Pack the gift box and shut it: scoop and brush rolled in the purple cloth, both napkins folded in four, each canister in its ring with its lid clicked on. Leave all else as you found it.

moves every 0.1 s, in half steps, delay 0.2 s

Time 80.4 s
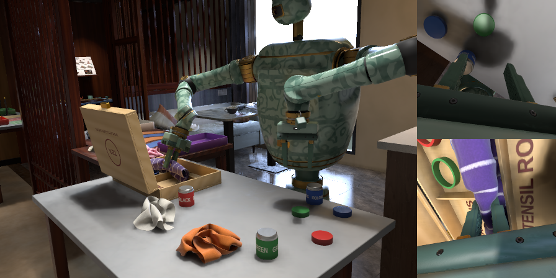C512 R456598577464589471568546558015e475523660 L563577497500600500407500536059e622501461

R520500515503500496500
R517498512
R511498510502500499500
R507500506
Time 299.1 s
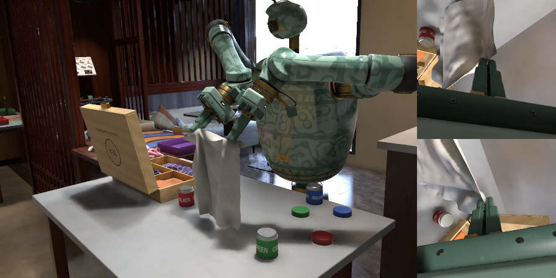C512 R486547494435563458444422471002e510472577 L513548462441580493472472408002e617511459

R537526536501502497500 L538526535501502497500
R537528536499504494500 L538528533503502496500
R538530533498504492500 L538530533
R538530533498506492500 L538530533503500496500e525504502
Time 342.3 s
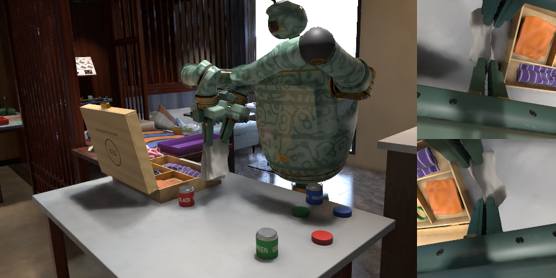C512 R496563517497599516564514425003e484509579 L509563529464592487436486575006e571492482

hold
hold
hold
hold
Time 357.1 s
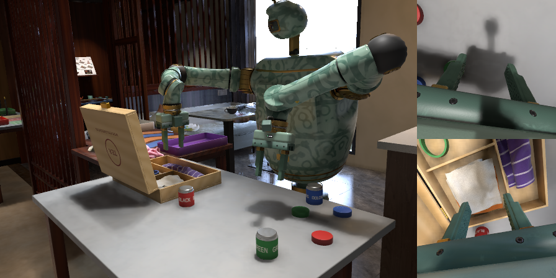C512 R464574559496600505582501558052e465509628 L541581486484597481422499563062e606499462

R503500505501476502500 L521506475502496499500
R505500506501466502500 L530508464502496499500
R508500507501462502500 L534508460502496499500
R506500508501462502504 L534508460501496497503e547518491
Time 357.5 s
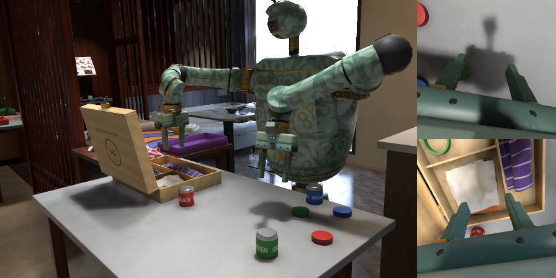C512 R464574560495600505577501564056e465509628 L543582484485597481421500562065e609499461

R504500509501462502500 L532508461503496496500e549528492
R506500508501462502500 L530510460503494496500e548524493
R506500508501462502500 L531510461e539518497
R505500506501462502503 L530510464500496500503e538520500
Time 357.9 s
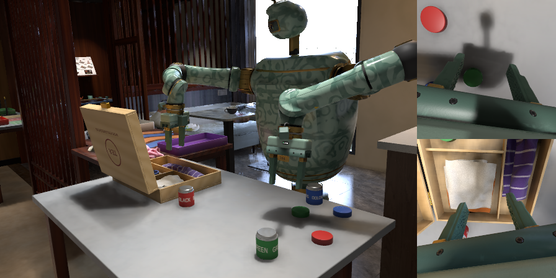C512 R466574561492600504553501585060e466508630 L550584474487598483419499559068e619504460

R503500507501462502500 L526512466502496499500e539524499
R505498506501462502500 L524512467502496499500e531522501
R505502506501462502500 L525514468501496497500
R503502505501462502503 L521514470
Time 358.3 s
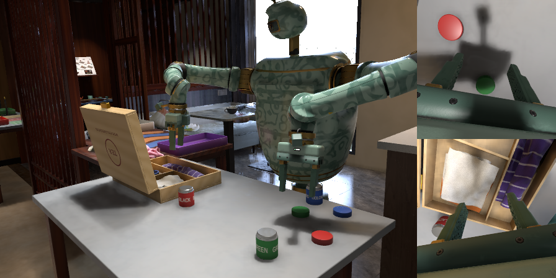C512 R466574563490600502530501595063e466507632 L556586467488598484418499557071e628508459

R502500504501462502500 L520514473500496500500
R504500503500464500500 L519514475500496500503
R506502504498464501500 L516514477
R504502505499462503503 L514516478500498500500
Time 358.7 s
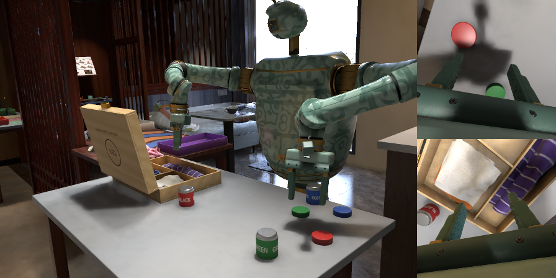C512 R467575563489599500501501600066e466506634 L560590461489598484416500555071e634511460

R502502504499462503500 L514516478
R504502503501462502500 L514516478502498499500
R504502503500462500500 L513516481502498499500
R504502503498462501500 L515516480500496500500
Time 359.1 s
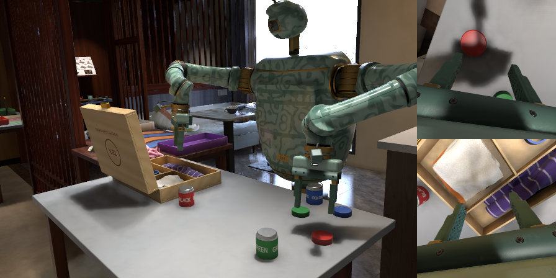C512 R468575564488599495470501595069e466506637 L564594455490598485415500553074e636513460

R504502503499464503500 L515516480
R504500503499468503503 L513514481500498500500
R503500501500474500500 L508512485
R501500502500484500500 L507508490
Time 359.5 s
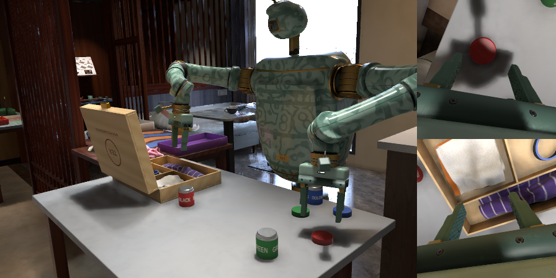C512 R469576565489599492445500583070e466506639 L567597451491598485414500552074e638515461

R501500502
hold
R501500502500500500500
hold
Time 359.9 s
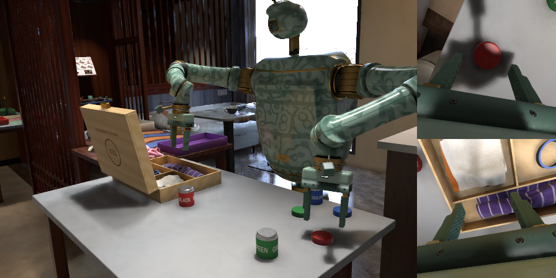C512 R469576565490599491437500577072e467506640 L568599449491598485414500551074e639515461

hold
R502498499
L500502500
L498508501
L497516499500500500496
L496522497
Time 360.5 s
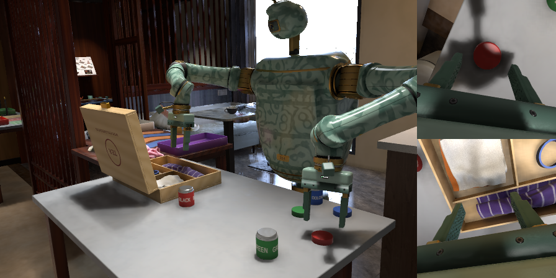C512 R469576565490599491437500577072e467506640 L568599449491598485414500551074e639516461

L496526497499498498497
L497528499
L498526501500500500500
L498520501
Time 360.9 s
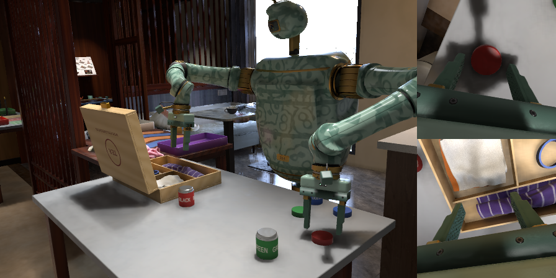C512 R469576565490599491437500577072e467506640 L567604448492598485414501551067e636517460

L501512502
hold
L500500500500500500497
hold
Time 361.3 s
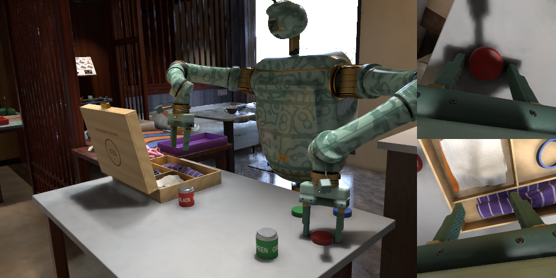C512 R469576565490599491437500577072e467506640 L567608448491598485414500551067e634519460

hold
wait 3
L503498501500500500460
L503498501500500500460
L500500500500500500460
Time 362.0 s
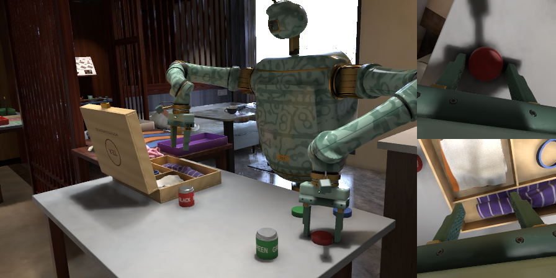C512 R469576565490599491437500577072e467506640 L567609448492599485414500551064e634519459

L500500500500500500490
L500498500500500500490
L501498502500500500490
hold
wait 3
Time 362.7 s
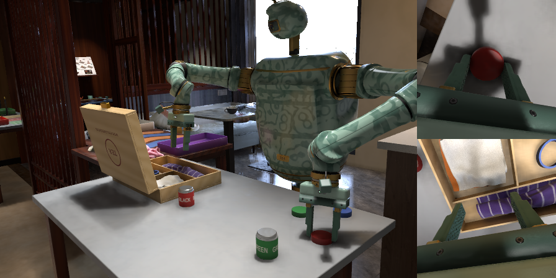C512 R469576565490599491437500577072e467506640 L567608448492599485414500551050e634519460

hold
L500484500
L498468501
L494450505
L488442512500502500500
L473446523500504500500
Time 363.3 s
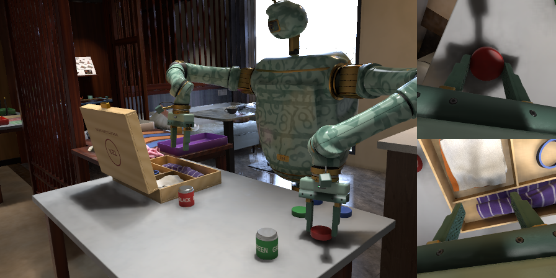C512 R469576565490599491437500577072e467506640 L566604449492599485414500551050e635518460

L460458532500506500500
L450468539500508500500
L449474542500510500500
L450476543500510500500
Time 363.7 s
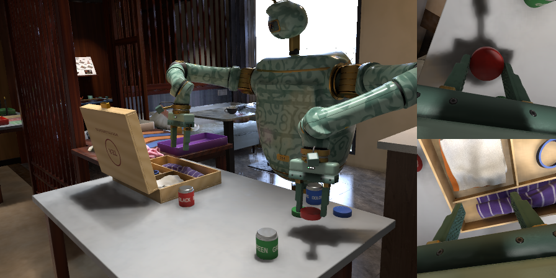C512 R469576565490599491437500577072e467506640 L560594454491598485416500554050e633514460

L448476544500510500500
L448478544500510500500
L448478544500508500500
L447480542501508502500
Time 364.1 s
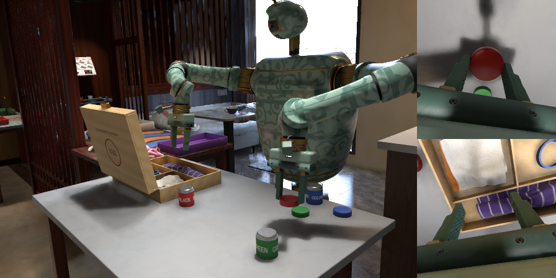C512 R469576565490599491437500577072e467506640 L550589462490598486419501559050e622510459

L447480542500510500500
L447484542500510500500
L445486543501510502500
L445488543501510502500
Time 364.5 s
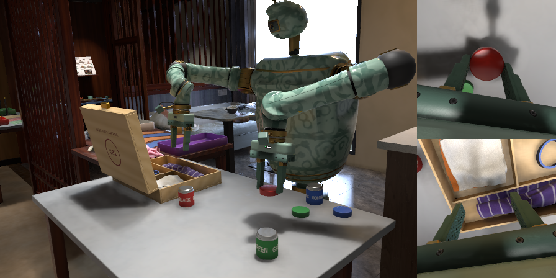C512 R469576565490599491437500577072e467505640 L538585471489598486424501564050e610508460

L445490543500512500500
L445494543500512500500
L443496542499510503500
L444498542499510503500
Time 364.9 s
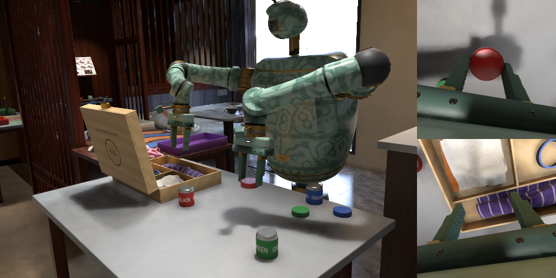C512 R469576565490599491437500577072e467505640 L525582481488599488430501571050e597506463

L444500542500512500500
L443500542500512500500
L443500542500512500500
L442500541499512503500
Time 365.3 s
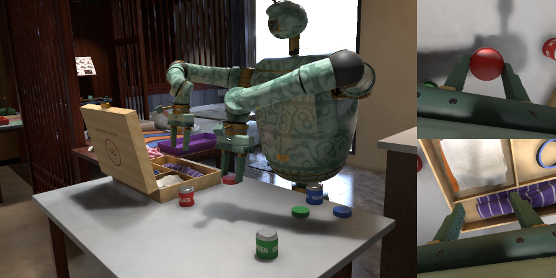C512 R469576565490599491437500577072e467505640 L512582490488599489436501577050e584507468

L444500542499510503500
L444500542501510502500
L443502542500512500500
L442504541498512501500
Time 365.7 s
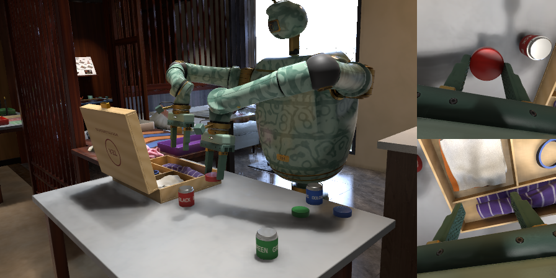C512 R469576565490599491437500577072e467505640 L500583499486599490442501581050e572508475

L443506540499512503500
L445512539501510502500
L447518538501510502500
L457518531499508503500
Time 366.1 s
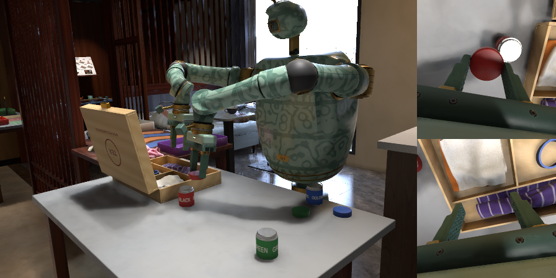C512 R469576565490599491437500577072e467505640 L487584508486599491449500586050e561511485

L470512521499506503500
L485506511
hold
L500498500
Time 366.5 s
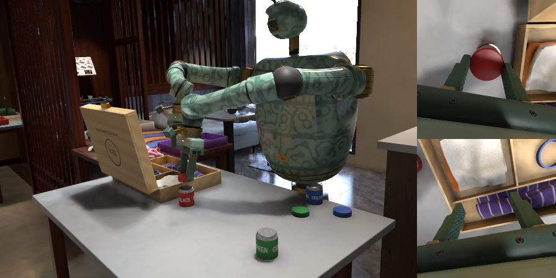C512 R469576565490599491437500577072e467505640 L479588513485598492454500589050e554515494

hold
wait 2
L501508502499500498500
L501518502
L500522500
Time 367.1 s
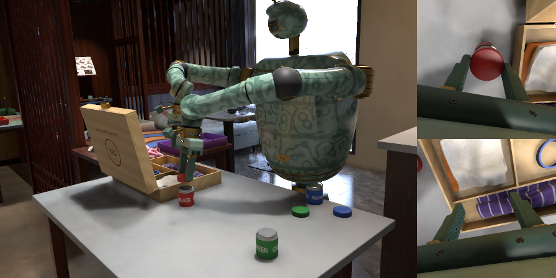C512 R469576565490599491437501577072e467506640 L479588514484598492454500589050e553516495

L502522499
L503514501
hold
hold
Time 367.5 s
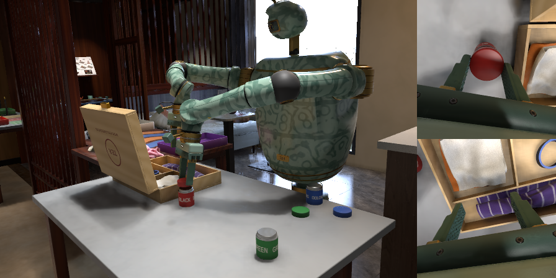C512 R469576565490599491437501577072e467506640 L479592514485599492454501589050e553518496

hold
L500500500
hold
L501504502
L501504502
L500506500
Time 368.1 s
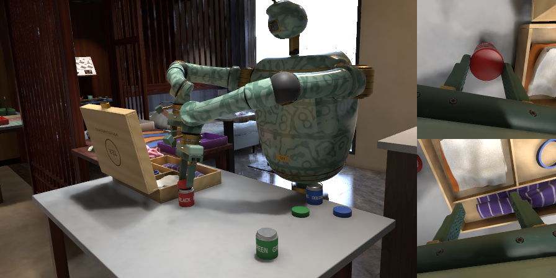C512 R469576565490599491437500577072e467506640 L479593514485599492454501589050e553519496

L500506500
L500506500
L501504502
L503504501
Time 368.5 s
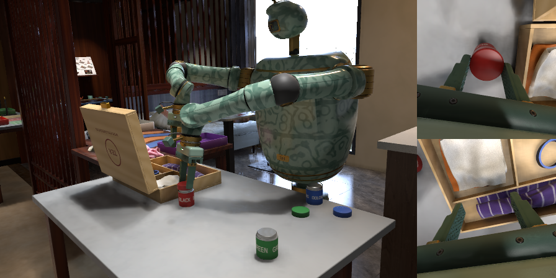C512 R469576565490599491437500577072e467506640 L479595514485599492454501589050e552520496

L500506500
L500506500
L501504502
L500506500
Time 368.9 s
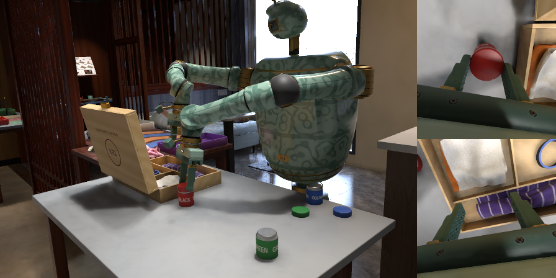C512 R469576565490599491437500577072e467506640 L479596514485599492454501589050e552520497

hold
L500500500
hold
hold
hold
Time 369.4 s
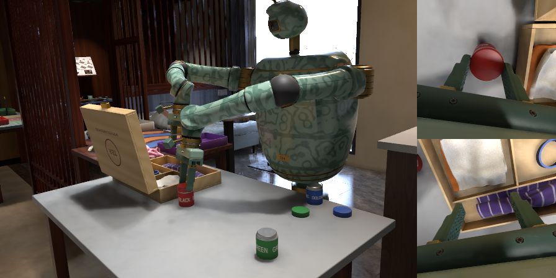C512 R469576565490599491437500577072e467506640 L479596514485599492454501589050e552521497

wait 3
L503506501
L503512501
L500516500
L500516500
L500516500
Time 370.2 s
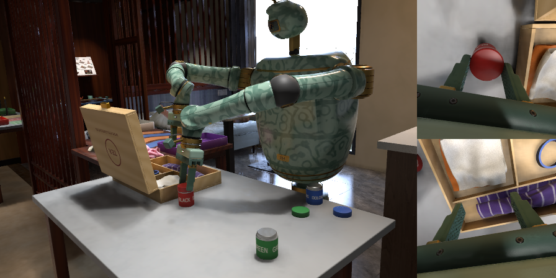C512 R469576565490599491437500577072e467505640 L479596514485598491454500589050e552521496

L500518500
L501518502
L501518502
hold
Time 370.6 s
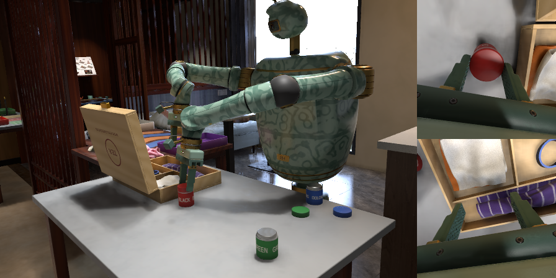C512 R469576565490599491437500577072e467506640 L479597514485598491453501588050e552521497

hold
L500504500
L501506502
L501504502
L501500502
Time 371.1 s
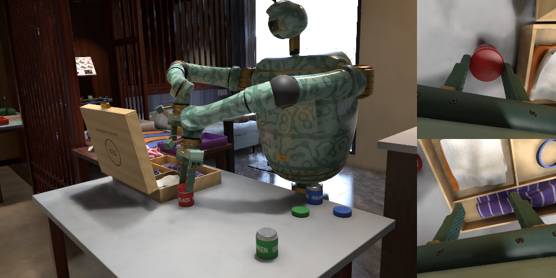C512 R469576565490599491437500577072e467506640 L478597514485598491454501589050e552521497

L501494502
L501490502
hold
hold
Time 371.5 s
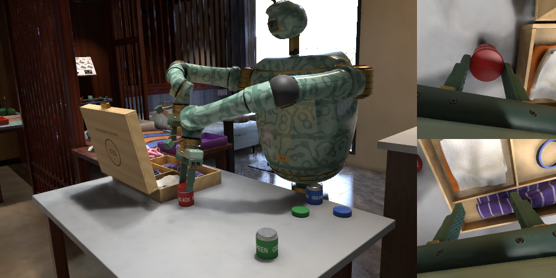C512 R469576565490599491437501577072e467506640 L478597514485599492454501589050e552521497

L502498499
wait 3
L501500502
L501504502
L500504500
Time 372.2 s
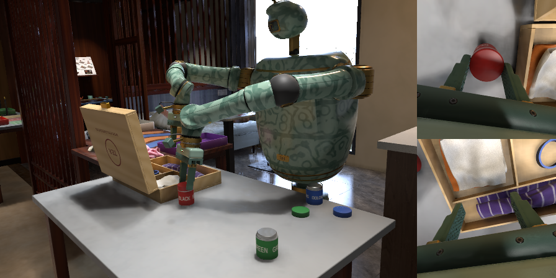C512 R469576565490599491437501577072e467505640 L479596514485599492454501589050e552520497

L500502500
hold
L503500501498500501516
hold
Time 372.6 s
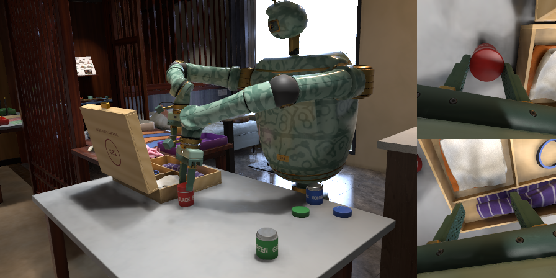C512 R469576565490599491437500577072e467506640 L478597514485599492454501589050e552521497

hold
hold
L500500500
hold
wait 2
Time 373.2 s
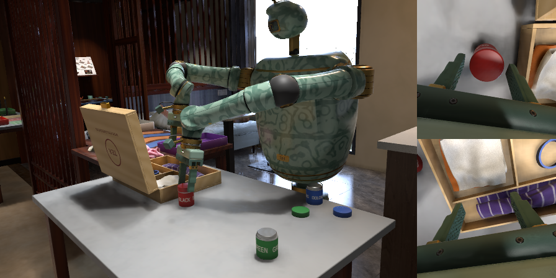C512 R469576565490599491437500577072e467506640 L479597514485598491454501589066e552521497

L503482501
R501498497500502500500 L507466501502500499503
R501498493 L516450497
R501500488501502502500 L528444494504498498500
R502502481501504502500 L545454483505492497500
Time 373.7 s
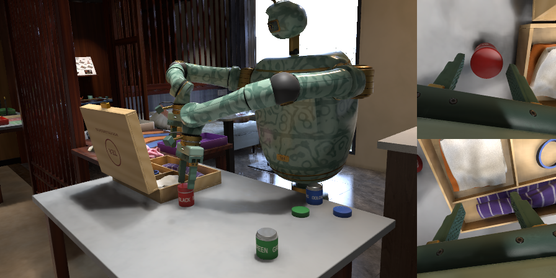C512 R469576565490599491437501577072e467505640 L479594514485598491454501589067e553518496

R502502475 L561470476505488496500
R502502471500502500500 L571482473504488494500
R504502471498502501500 L573488472505488491500
R504502471498502501500 L573490472505486491500
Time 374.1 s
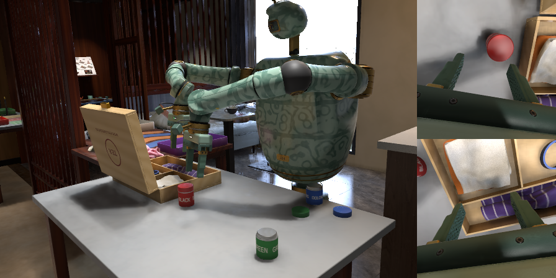C512 R469576561489599492439500579072e466505635 L488584511487599493450499587069e559511487

R504502471498502501500 L573490472506486493503
R503502470 L573492472506486493500
R503502470499502503500 L572492471506486493500
R503502472 L573492472505486491500
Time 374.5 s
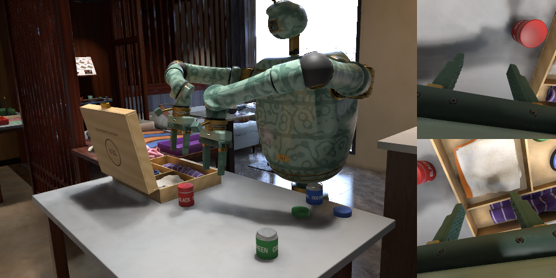C512 R469577554488599491440500580072e466506629 L503581505491600495442499581071e570507477

R504502471500502500500 L574494474505488491500
R505504469500504500500 L574496474506488493500
R505504469 L574498474506488493500
R505504469498502501500 L577500475506488493500
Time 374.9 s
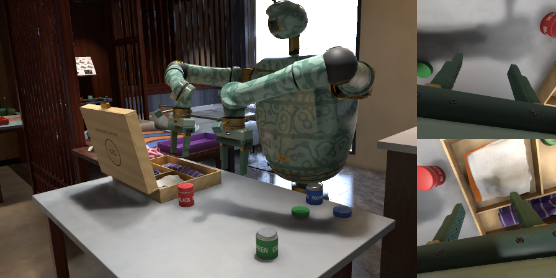C512 R470578548488599491441500581072e466506622 L518579499497600498434499576072e582505469

R507504468 L576502478506488493500
R510506469500502500500 L575506480506488493500
R509506467 L575508480506490493500
R509506467498502501500 L576508482507490492500
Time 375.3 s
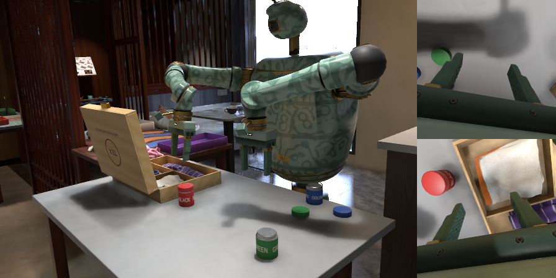C512 R471579541487599491443500582072e467507615 L534579494500600502428499570072e597504463

R511504466498502501500 L576510482507490492500
R511506466500502500500 L574510483506492493500
R509506467500502500500 L574510483506492495500
R509506467500502500500 L575510485506490495500
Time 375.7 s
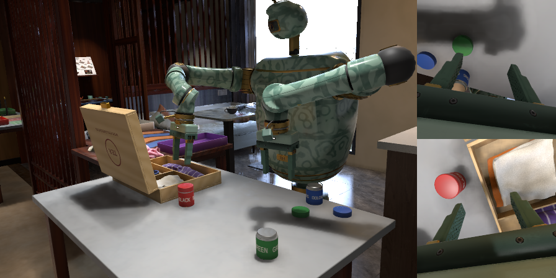C512 R473581533487599491444500583072e469508607 L550581490505600507423499564072e612506460

R511506466498502501500 L575512485506490493500
R511508466498502501500 L573514486506492493500
R509510467500502500500 L573518486508492494500
R510512469500504500500 L572524488506492495500
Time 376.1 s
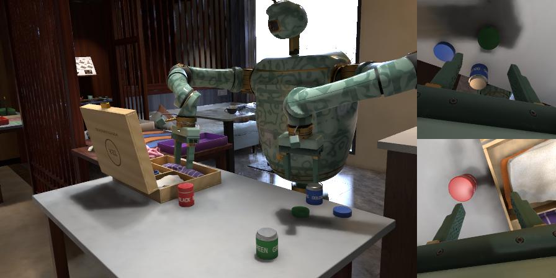C512 R475582527487599492445499584072e471510600 L564583487507599511419499559072e628509459

R510512469 L569530492506490495500
R509516472 L561540498506490495500
R507520477500502500500 L554546501505492496500
R505518482 L544542504503494496500
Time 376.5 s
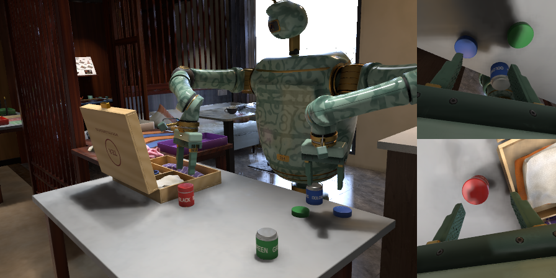C512 R477585519487599492447500585072e475512593 L581589484510598518415499553072e644514462

R503510488 L530528503503496496500
R502504495498500501500 L517514503
R502502499
hold
